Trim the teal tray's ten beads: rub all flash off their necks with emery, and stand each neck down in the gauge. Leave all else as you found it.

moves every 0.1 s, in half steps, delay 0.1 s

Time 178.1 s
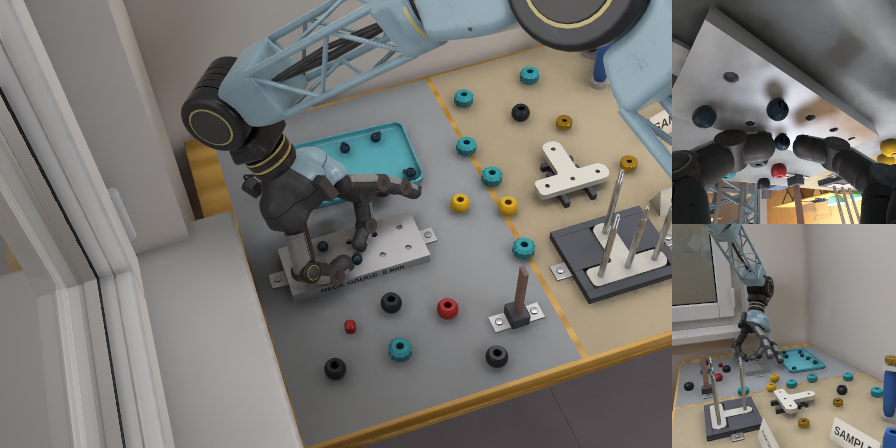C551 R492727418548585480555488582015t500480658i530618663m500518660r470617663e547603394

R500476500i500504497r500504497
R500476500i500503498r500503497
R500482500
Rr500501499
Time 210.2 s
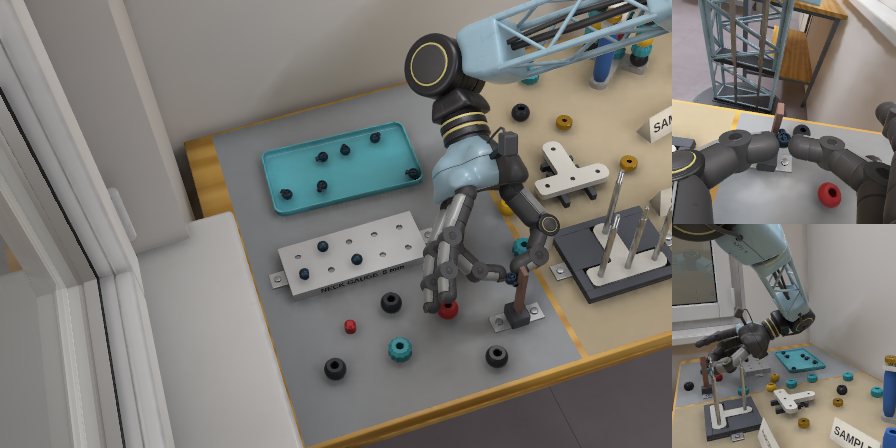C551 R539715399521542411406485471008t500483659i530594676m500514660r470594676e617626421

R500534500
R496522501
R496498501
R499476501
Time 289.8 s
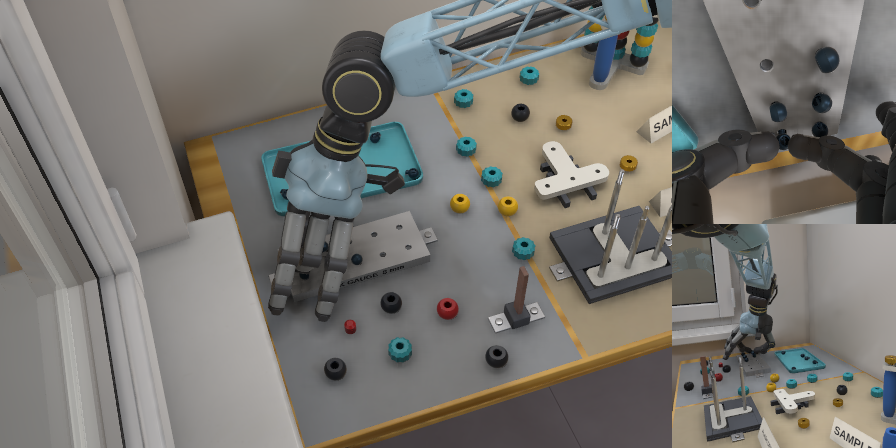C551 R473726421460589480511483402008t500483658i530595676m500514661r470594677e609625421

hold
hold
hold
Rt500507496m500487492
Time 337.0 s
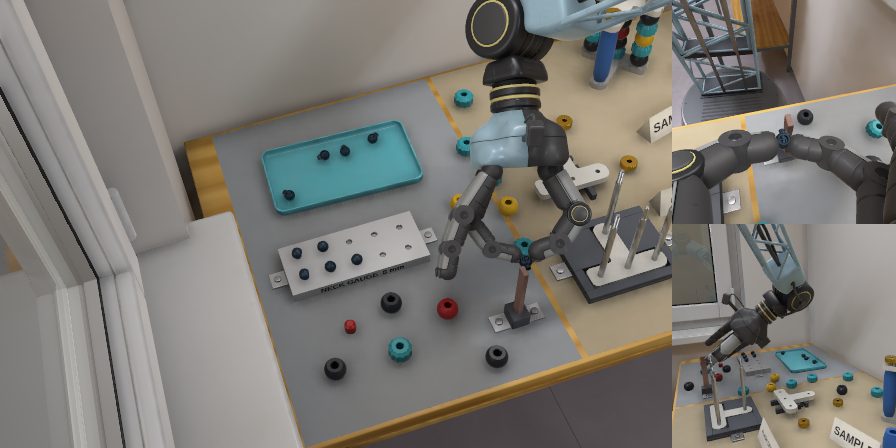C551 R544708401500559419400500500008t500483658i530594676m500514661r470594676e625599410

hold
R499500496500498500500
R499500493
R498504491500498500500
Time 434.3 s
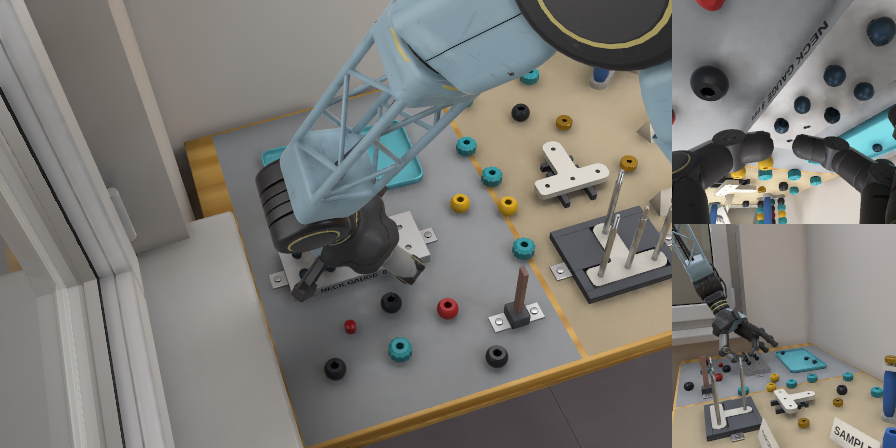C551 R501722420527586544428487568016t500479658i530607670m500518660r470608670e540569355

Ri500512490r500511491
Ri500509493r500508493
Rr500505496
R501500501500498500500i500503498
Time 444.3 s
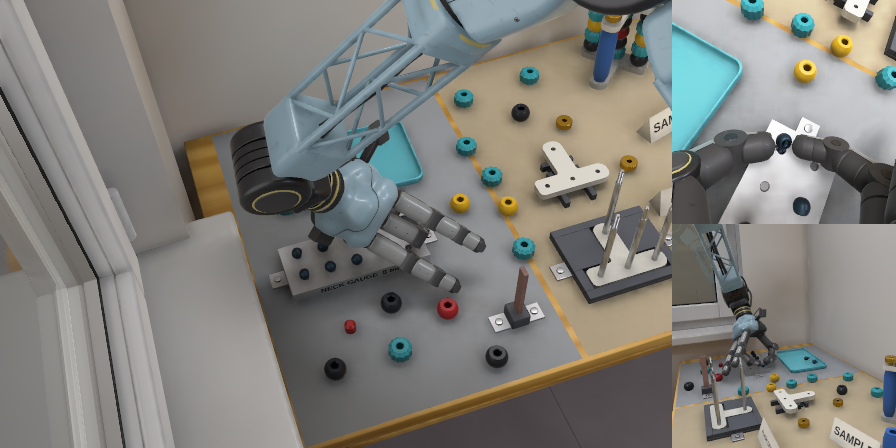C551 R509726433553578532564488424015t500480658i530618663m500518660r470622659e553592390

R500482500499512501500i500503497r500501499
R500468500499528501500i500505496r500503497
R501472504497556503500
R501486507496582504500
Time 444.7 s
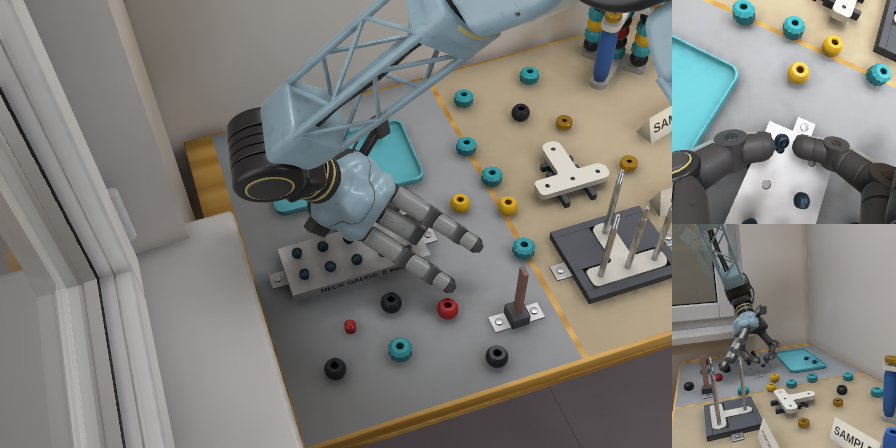C551 R509723432555579527556488418015t500480658i530620662m500518660r470623659e553591390

R502494509496598504500i500505496r500504497e510560544
R503494506496604504500e524556548
R505494506497604506500i500502498r500503497
R505494506498604507500r500501499
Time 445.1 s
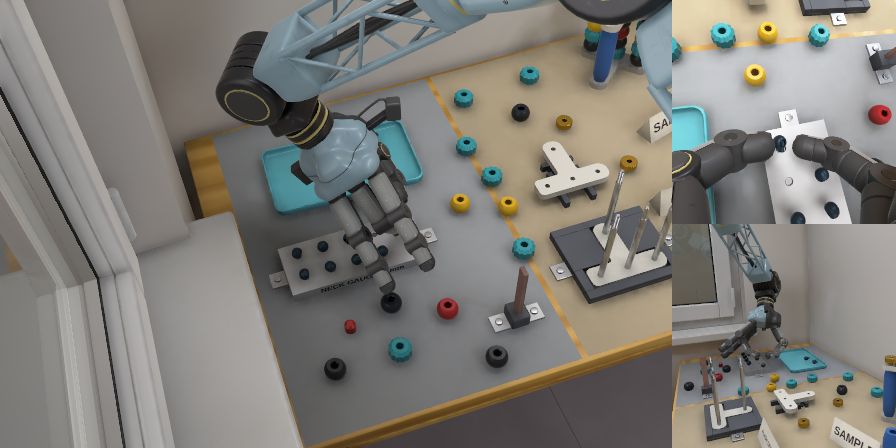C551 R509720432557581485493487401015t500480658i530624657m500518660r470624658e556601398

R507496505500604506500
R507498505500604506500
R508502503501604507500
R508502500503604506500
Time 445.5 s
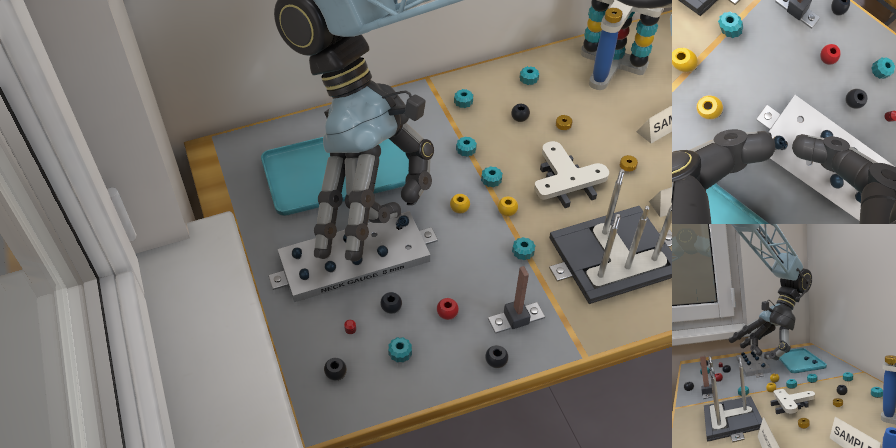C551 R509720433528583452428486433015t500480658i530625657m500518660r470625656e568603405

R508504500503606506500
R506508500505606506500
R507508499507606505500
R506508497506604503500
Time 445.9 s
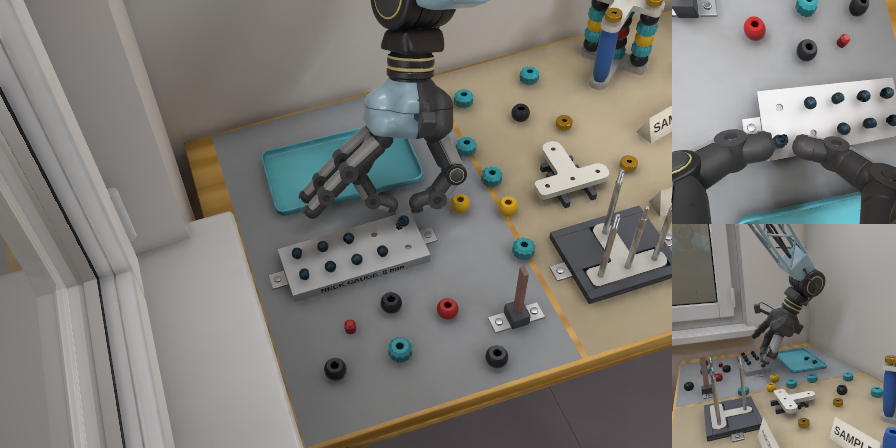C551 R509721433485585449401484501015t500480658i530625657m500518660r470625656e586592405

R506508497506600503500
R506508497506592500500
R506506497504572499500
R503506497504548499500
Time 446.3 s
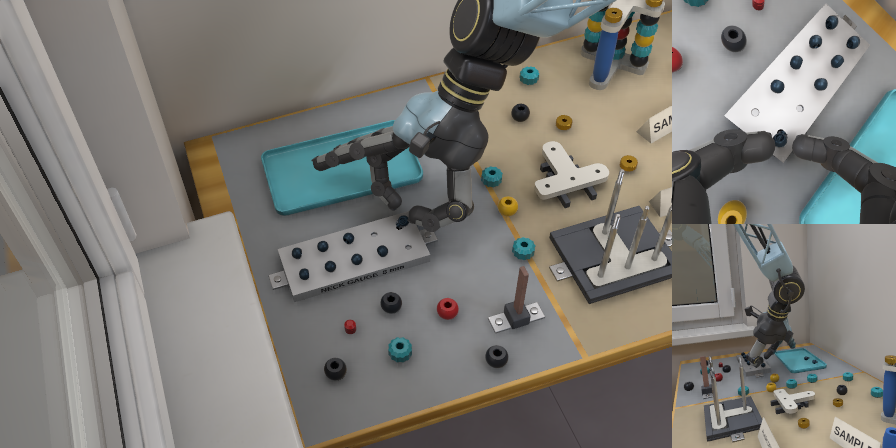C551 R509722433454586478431482570015t500480658i530625657m500518660r470625656e598576395

R501504499503524500500
R501500499
R501500499500502500500
hold
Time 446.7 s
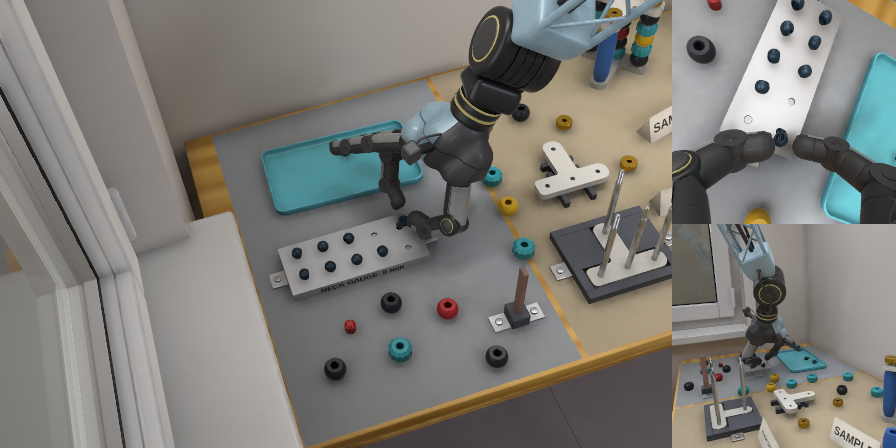C551 R509723433452587487443481580015t500480658i530625657m500518660r470625656e599574394

hold
hold
R500502500500510500500
R499502499500520500500
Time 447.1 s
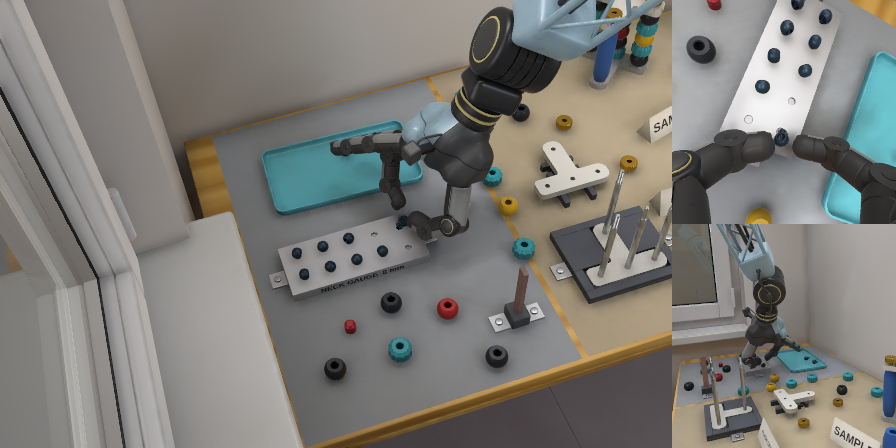C551 R509723433452587487444481581015t500480658i530625657m500518660r470625656e599574394

R499502499500526500500
R499504499500526500500
R499506499500526500500
R500506497500526500500
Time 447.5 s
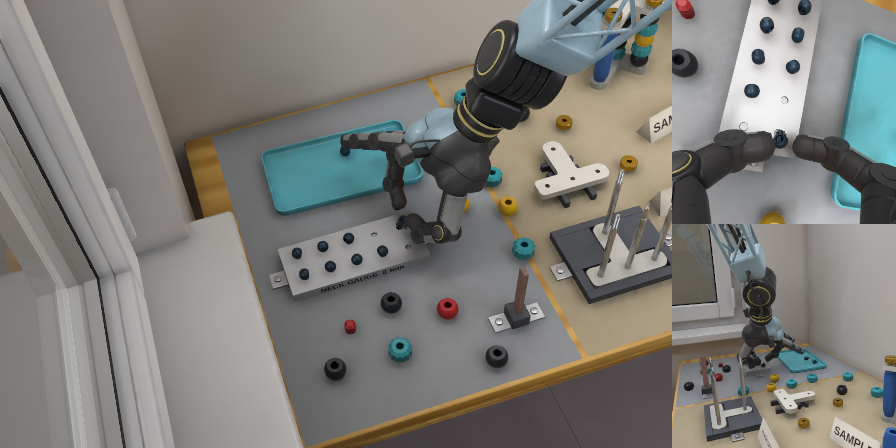C551 R509724433450587497463481591015t500480658i530625657m500518660r470625656e599572392

R501508499503522500500
R501512499501516499500
R500508500500508500500
hold
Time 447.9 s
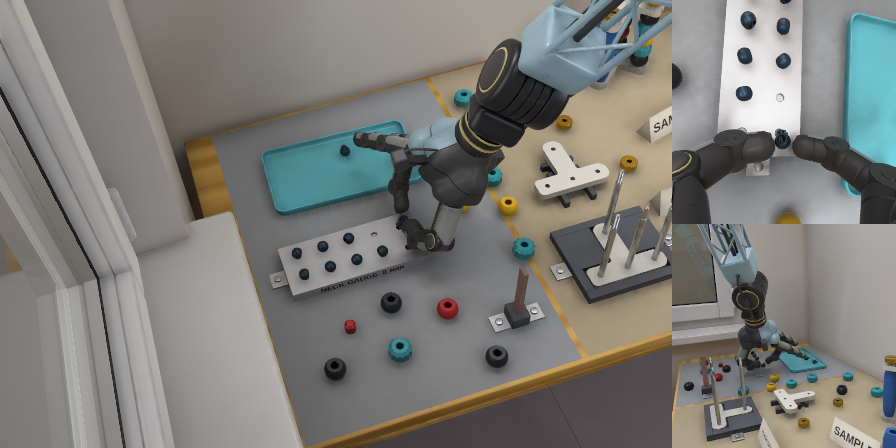C551 R509726433450587504474481595015t500480658i530625657m500518660r470625656e599572392

hold
R499500499500500500500
hold
hold
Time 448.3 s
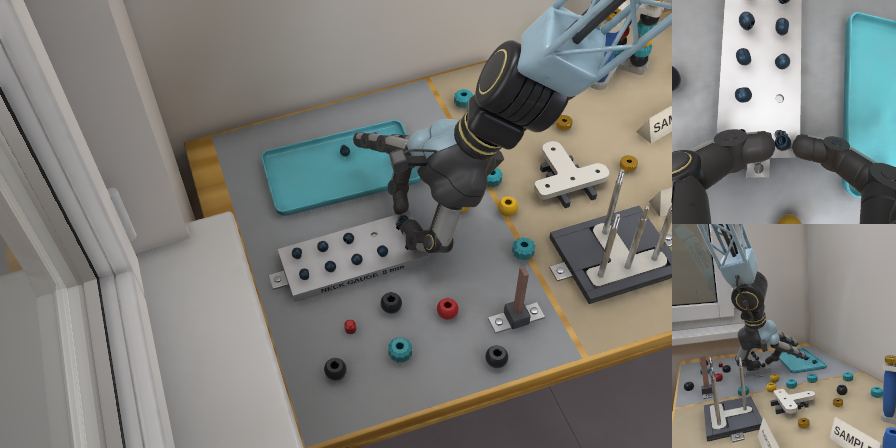C551 R509726433450587504474481595015t500480658i530625657m500518660r470625656e600572392

R501500501500502500500
hold
R501500501
hold
hold
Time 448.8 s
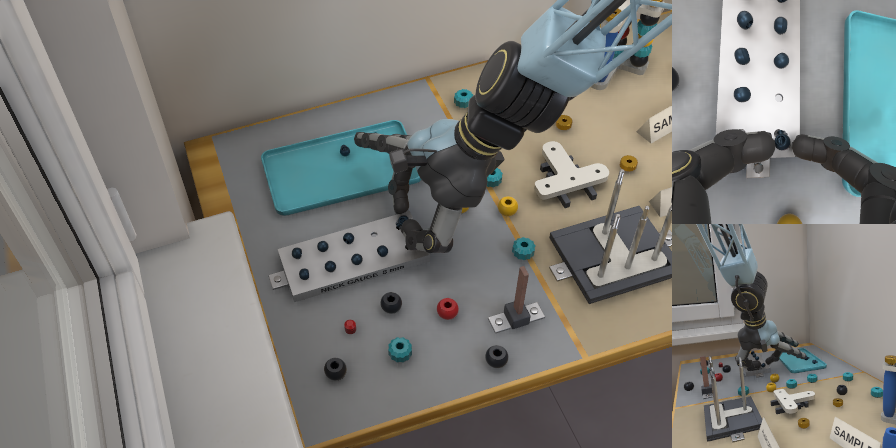C551 R509726433450587504475481595015t500480658i530625657m500518660r470625656e599572392

hold
Rt500504500m500496500
Rt500505500m500495500
Rt500505500m500495500
Rt500505500m500495500
Rt500500499m500498499r500499501
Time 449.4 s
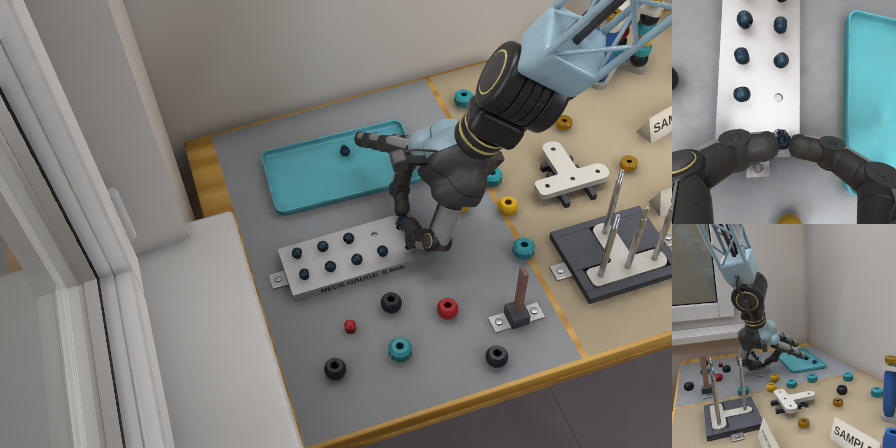C551 R509726433450587504475481595008t500484659i530625657m500514661r470625656e600572392

Rt500501498i500495504m500495497r500495504
Rt500502497i500493506m500494496r500493506
Rt500504498i500493506m500494497r500493506
R500492500t500504498i500492506r500492506
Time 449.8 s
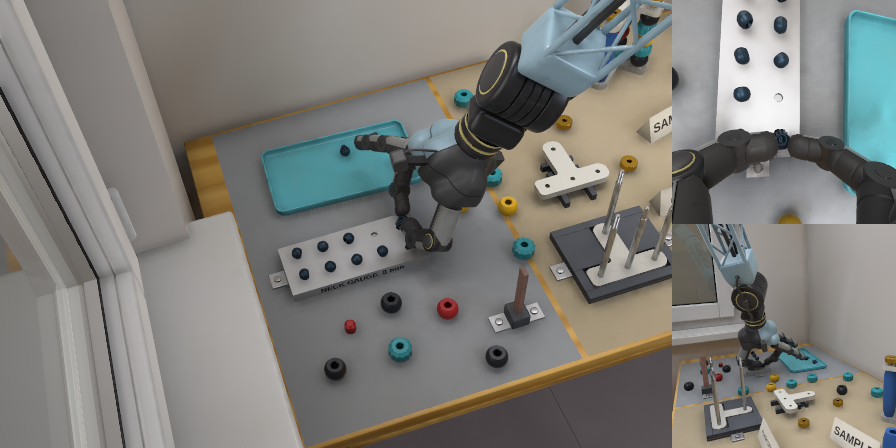C551 R509726433450587504475481595008t500483658i530619662m500513660r470619661e599572392

R500476500i500492506r500492506
R500472500i500492506r500492506
Ri500492505r500492505
Ri500492505r500492505
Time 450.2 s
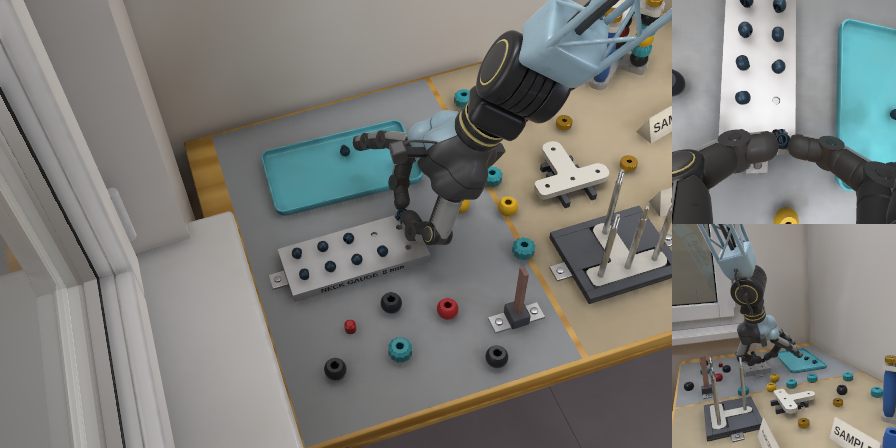C551 R509722433450587505475481595008t500483658i530611667m500514660r470612667e599570390

hold
Ri500494503r500494504
hold
Ri500496502r500496502
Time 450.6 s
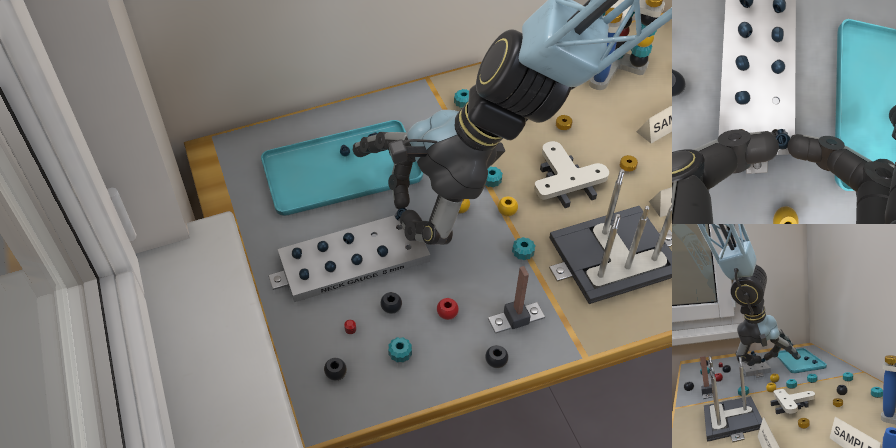C551 R509722433450587504475481595008t500483658i530603672m500514660r470604672e599569390

R500496497500490500500r500499500
R500490497500472497500t500503498i500501500m500495498r500501499
R499484496497448494500i500503499r500503498
R496478493498424491500i500504498m500496498r500504498
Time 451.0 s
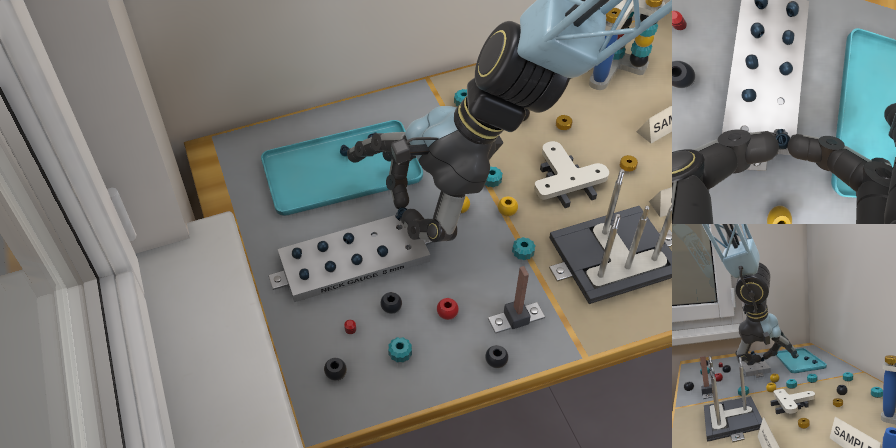C551 R509720432452587494456482588008t500483658i530603673m500514661r470602673e597570389

R498476491501408489500i500504498r500504498
R498472491502402487500i500504498r500504498e453522510
R496474490503402489500i500503498r500503498e448526512
R495480488505400490500i500502498
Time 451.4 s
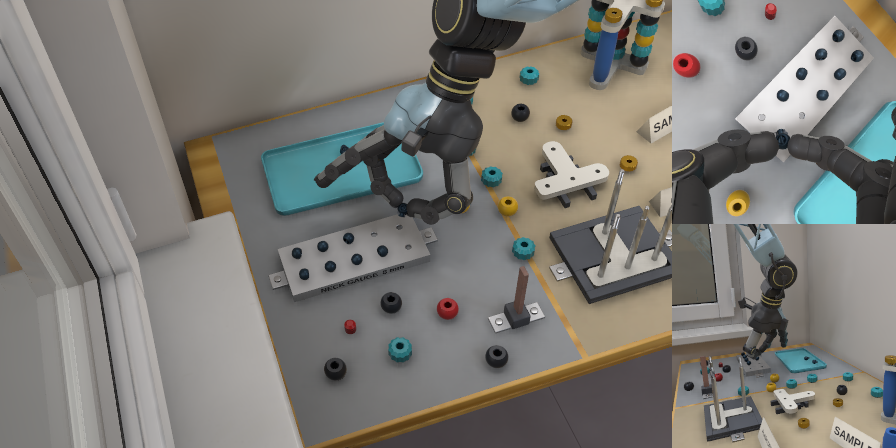C551 R509715430473591469409486539008t500483658i530607670m500514661r470607670e589574391

R496488487508400490500i500503498r500502498
R495496486508400490500i500502498r500502499
R494504484509400492500r500502499
R494514484512398495500
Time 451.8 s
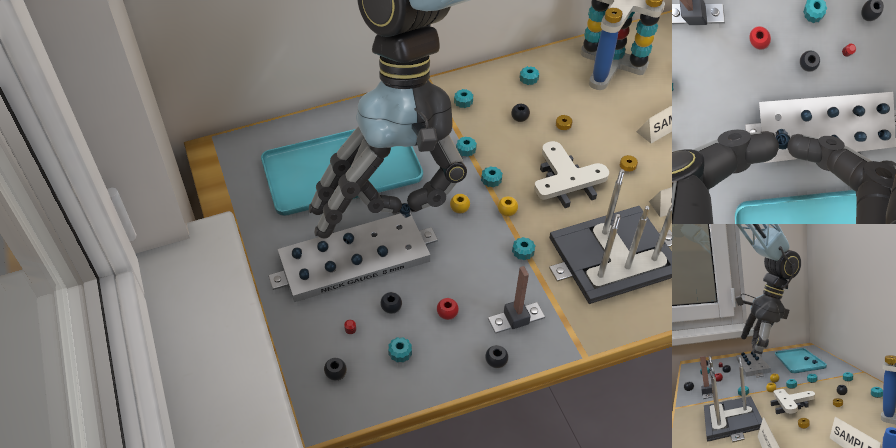C551 R509714427500594465404490475008t500483658i530609669m500514661r470609669e581578393

R497518484511398498500
R495524483511400501500
R497526484511402503500
R497526484511408503500
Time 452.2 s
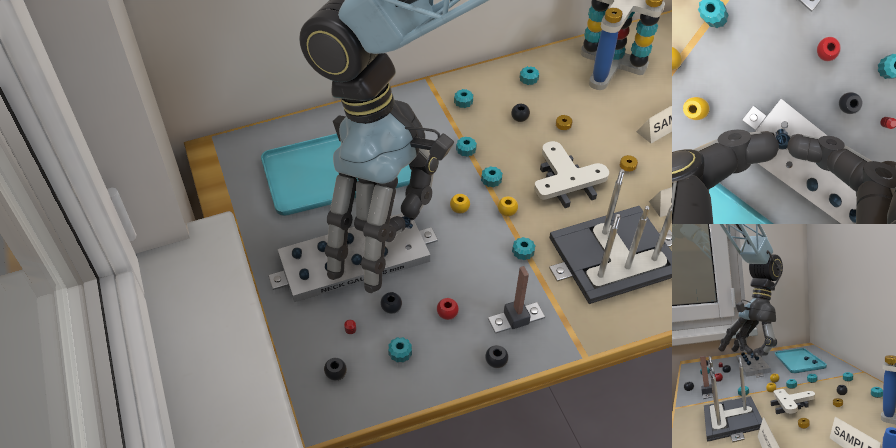C551 R509718424521596481446496416008t500483658i530609668m500514661r470610668e573580392

R499524487508424503500
R499524490506450503500
R500518494503474503500
R500508497501490501500
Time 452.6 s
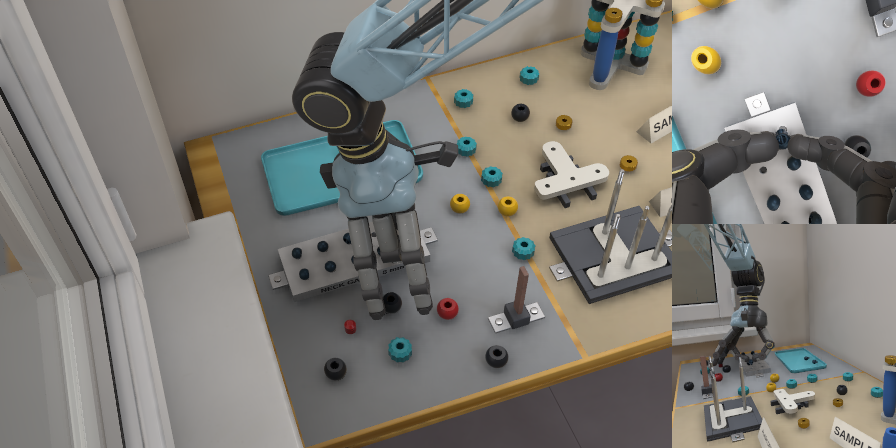C551 R509723423524597498492500400008t500483658i530609668m500514661r470610668e570578389

hold
R500500500
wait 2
R500508500
R500516500500502500500
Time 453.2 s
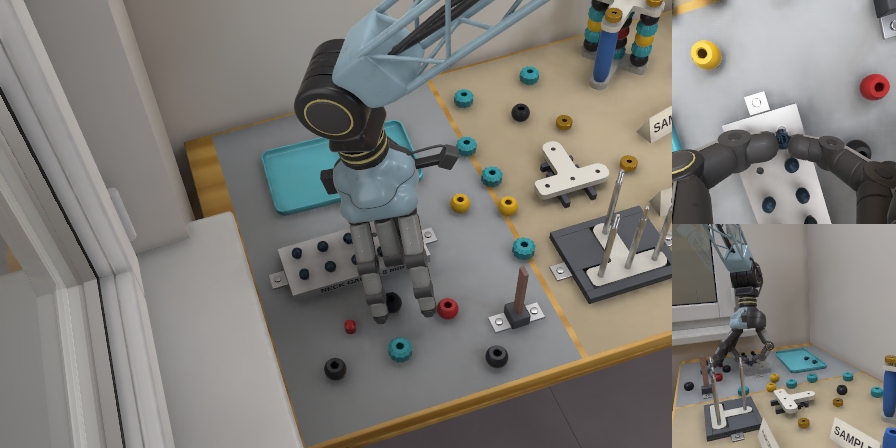C551 R509724422524597499494500400008t500483658i530609668m500514661r470610668e570578389

hold
R500504500
hold
hold
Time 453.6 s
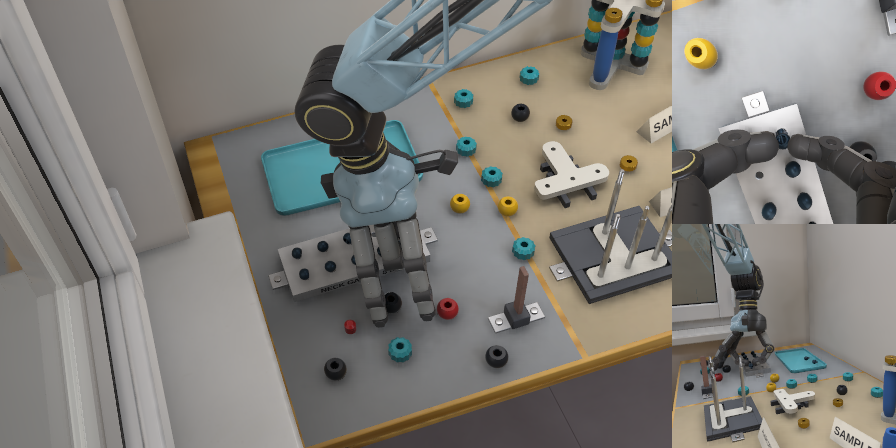C551 R508726422524597499493500400008t500483658i530609668m500514661r470610668e569580390

Rt500501499i500501500m500498499
Rt500500501i500501500m500499500
Rt500499500i500499500m500501500
Rt500499500i500499500
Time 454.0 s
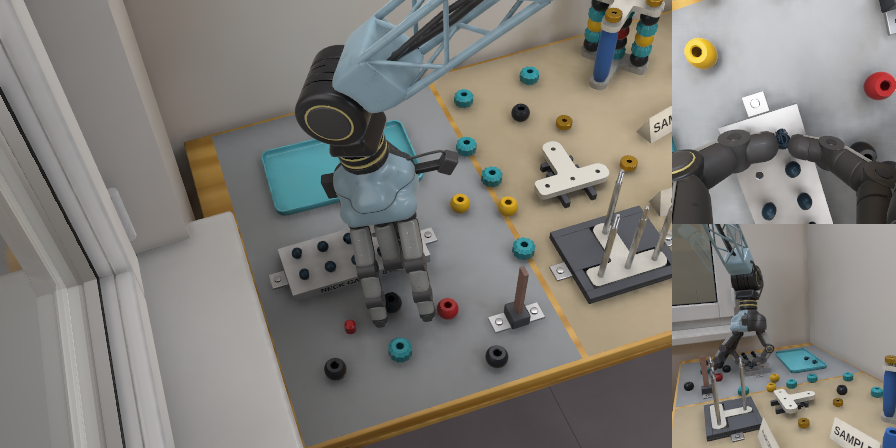C551 R508726423524597499493500400008t500483658i530610668m500514661r470610668e569580390

Rt500498500m500502500
Ri500502499m500503500r500501499
Rt500498500i500508495m500503500r500508495
Rt500499499i500510493r500511492
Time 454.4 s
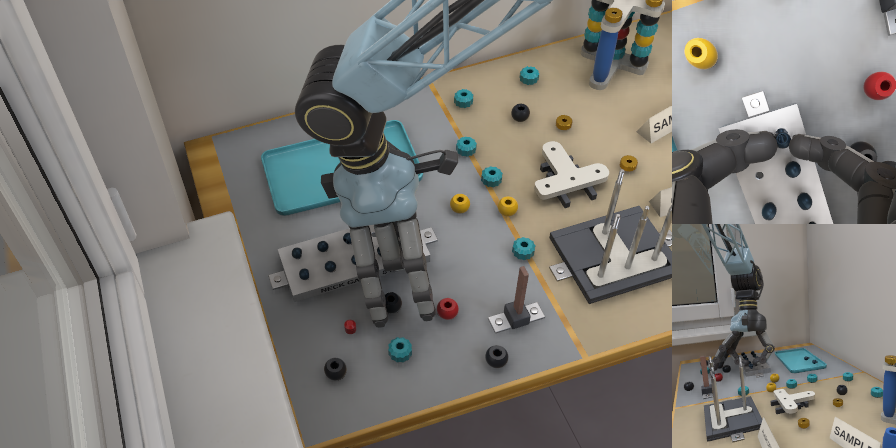C551 R508726423524597499493500400012t500481659i530610668m500516661r470610668e569580390

Ri500510492r500511492
Ri500509493m500501499
Rr500505496
Rr500504497
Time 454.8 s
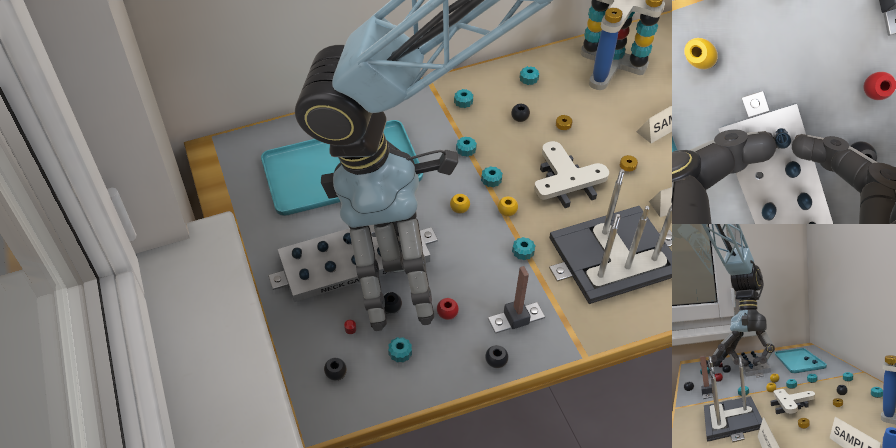C551 R508726423524597499493500400014t500480658i530622659m500517660r470621660e569580390

R500500500496494496500i500501499
R499500501489486488500
R496502501484476479500
R496502501483466472500
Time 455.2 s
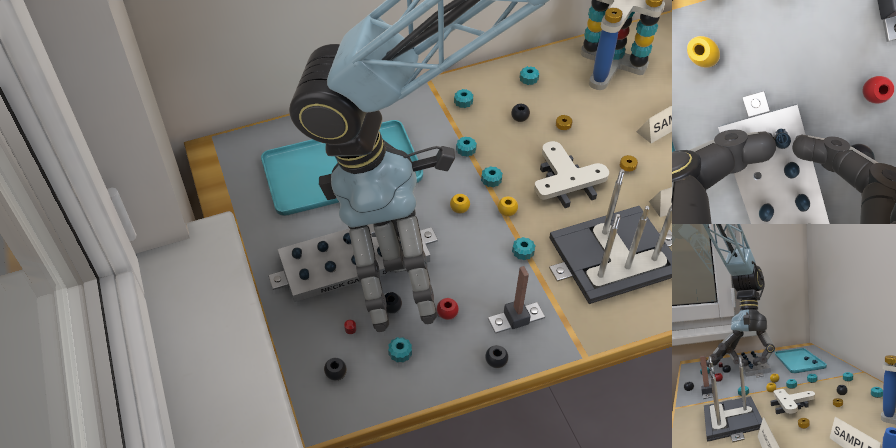C551 R509726422528596496498497400014t500480658i530624657m500518660r470624658e568582392

R497502500484466471500
R499502499487474477500
R501500501492484483500
R501500501498492491500
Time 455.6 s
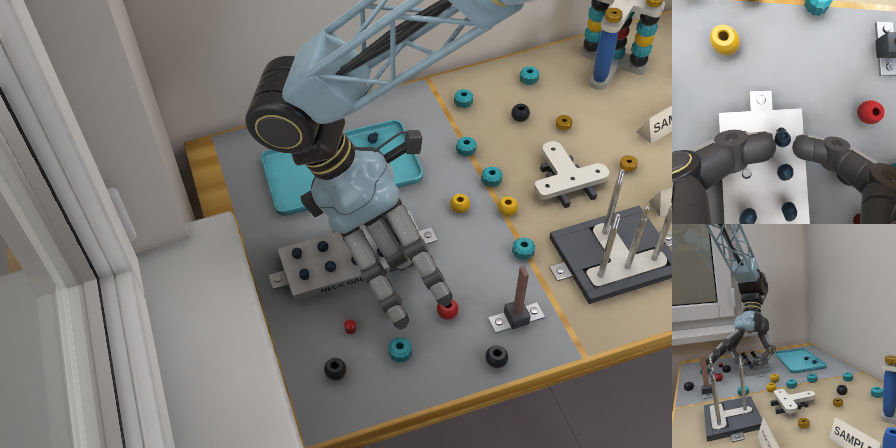C551 R508727423547588494520482404014t500480658i530624657m500518660r470624657e558593394

R500500500
hold
hold
hold
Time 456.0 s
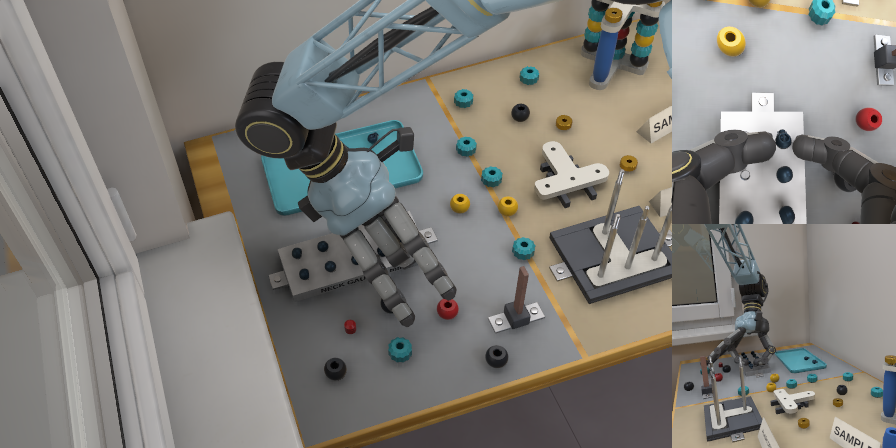C551 R508726423549587494522481404014t500480658i530624657m500518660r470624657e558593394

Rt500503500m500497500
Rt500505500m500495500
hold
Rt500504500m500495500
Rt500499500m500499500
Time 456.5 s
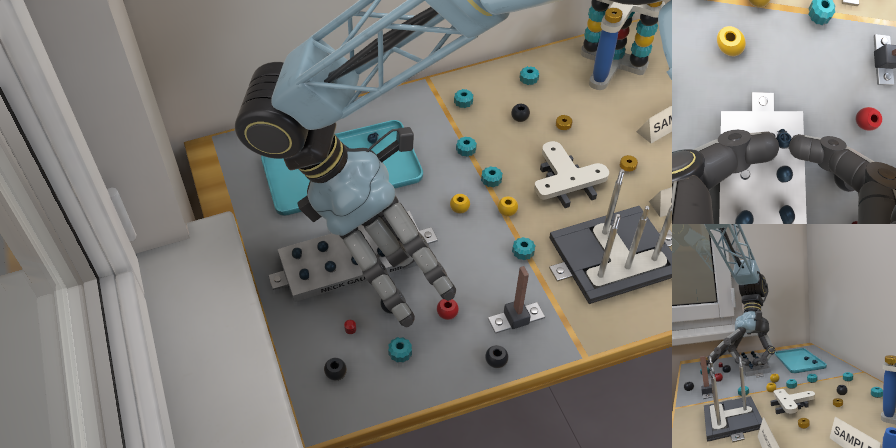C551 R508726423549587494522481404008t500483658i530624657m500515660r470624657e558593394

Rt500501498i500497503m500496497r500497503
Ri500493506m500495497r500493506
Rt500503498i500493506m500495497
Ri500492506r500492506
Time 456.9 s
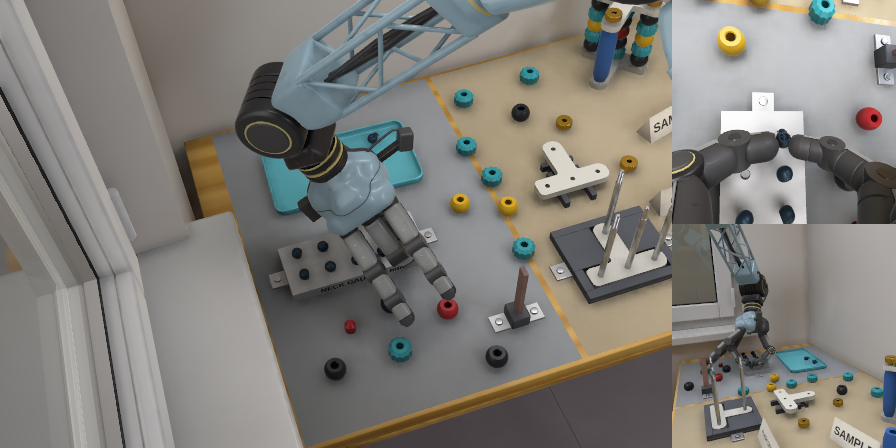C551 R508726423549587494521481404008t500483658i530620661m500514660r470620661e558593394

Ri500492506m500495498r500492506
R500492500i500492506r500492506
R500476500i500492505r500492505
R500474500i500492505r500493505
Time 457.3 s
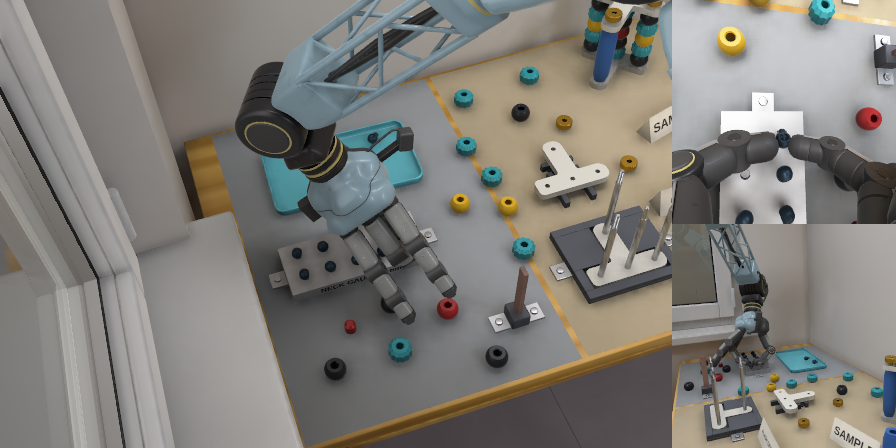C551 R508725423549587494522481404008t500483658i530611667m500514660r470611668e558592394

R500486500i500493504r500495503
Ri500493504r500495503
Rr500498501
R501498499i500496502r500498501
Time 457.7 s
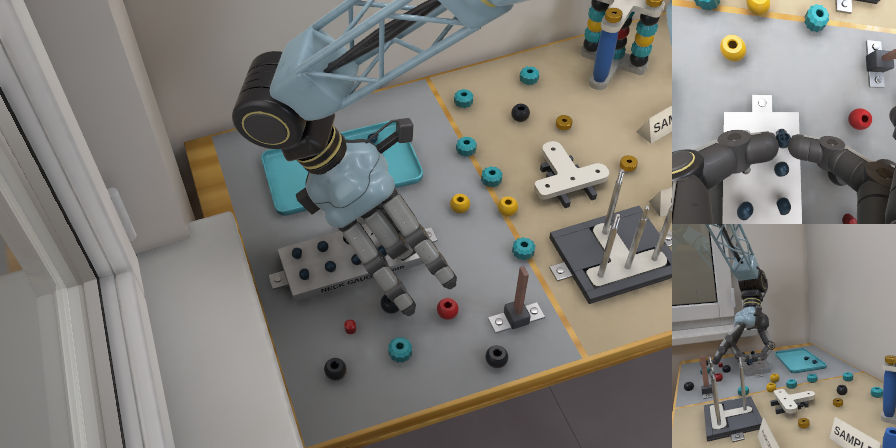C551 R508723423549587494522481404008t500483658i530603672m500514660r470604672e559591393

Rr500498501
hold
R503494497500506497500t500506497i500501499m500491496r500499500
R510484493502516493500t500509495i500501500m500487492r500498500
R521476484502530485500t500510495i500498501m500485492r500497501
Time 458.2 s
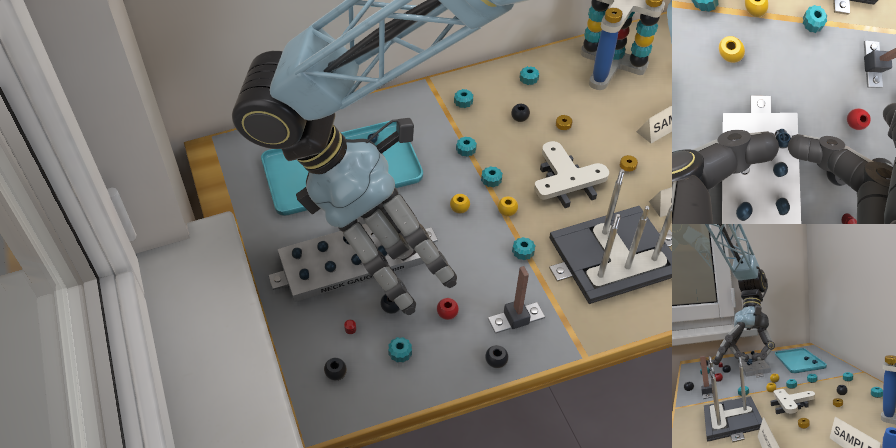C551 R509722422550586493518481403008t500483658i530600673m500514660r470602673e558590393

R533476473501548477500i500496502m500485491r500495502
R541478468499560469500i500495502r500495503
R547478468496568466500t500510494i500496502
R550476466490572466500r500497502
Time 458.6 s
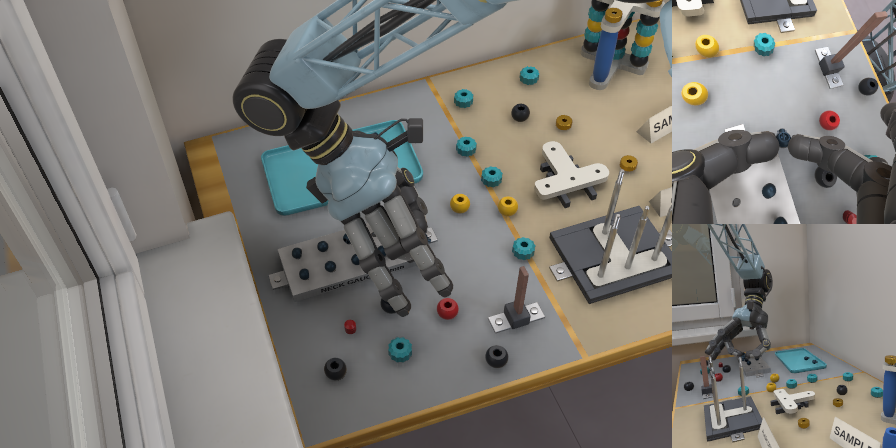C551 R515717417558578477486482403008t500483658i530598675m500514660r470598674e557592393

R553476466483574467500
R556478466478572469500
R554478467475572472500
R553478466473570476500
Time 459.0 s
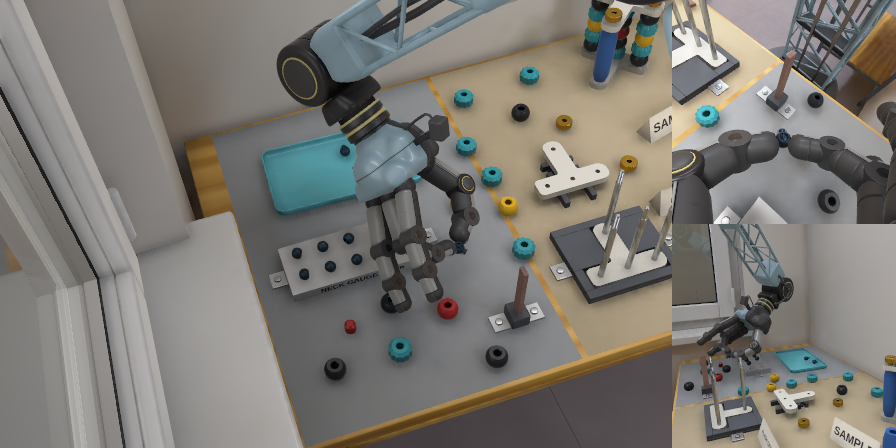C551 R527711408550558436430483431008t500483658i530595676m500514660r470595676e566597400

R551480470473566482500
R544488471478552488500
R537502475486530494500
R524510481493512498500
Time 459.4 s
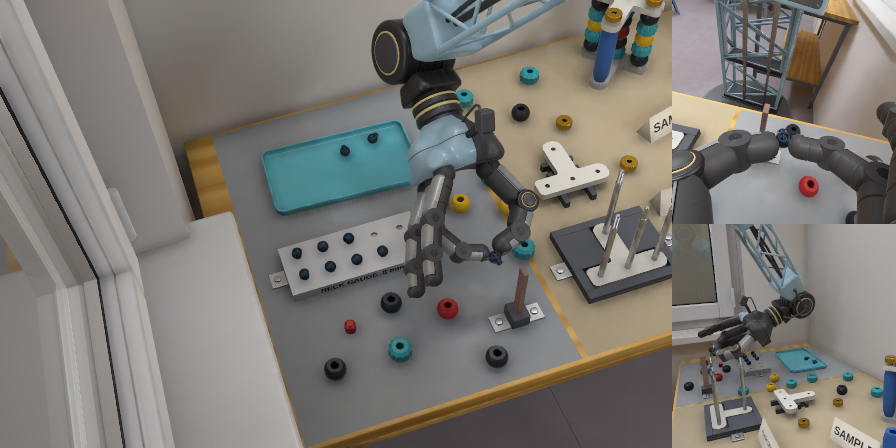C551 R535707401526542413407485465008t500483658i530595676m500514660r470595676e577597405

hold
R504502499
hold
hold
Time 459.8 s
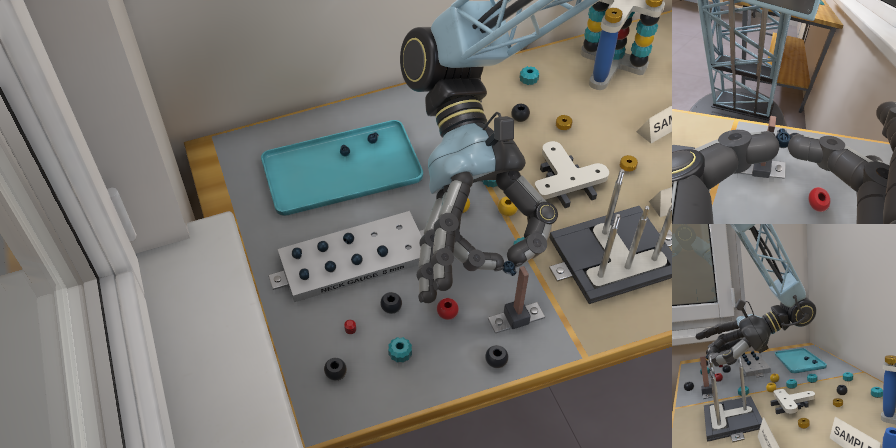C551 R538708399521539410406484471008t500483658i530595676m500514660r470595676e580597406

hold
R503500497504498502500
R506500497508496503500
R506506497508496503500
R503516497
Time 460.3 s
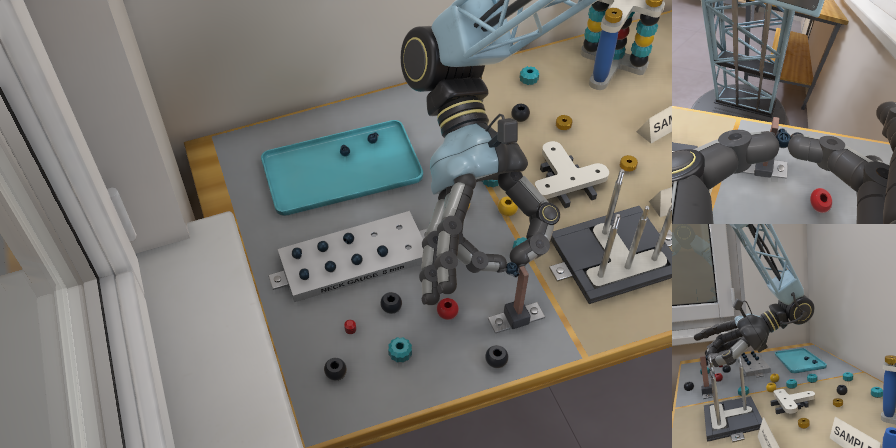C551 R539709399522543412406484469008t500483658i530595676m500514660r470595676e580595405

R503528497
R501538499
R503544500
R501544499
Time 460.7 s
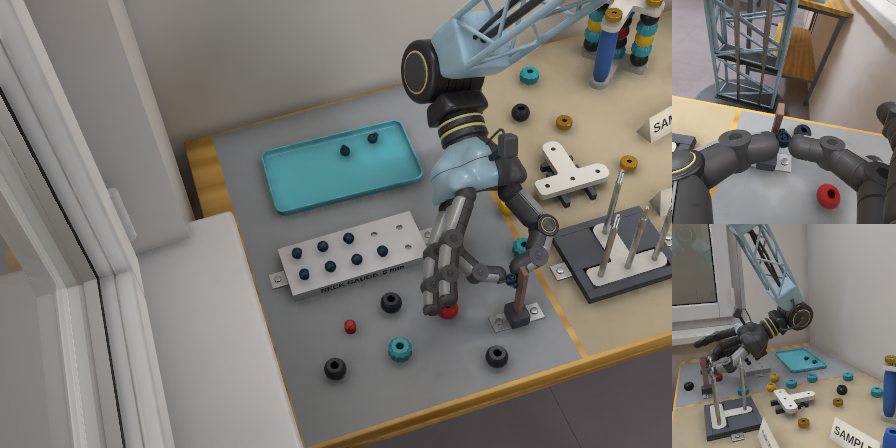C551 R539715398522543413407484468008t500483658i530595676m500514660r470595676e579597406

R499534501
R496520504
R496496504
R500474500
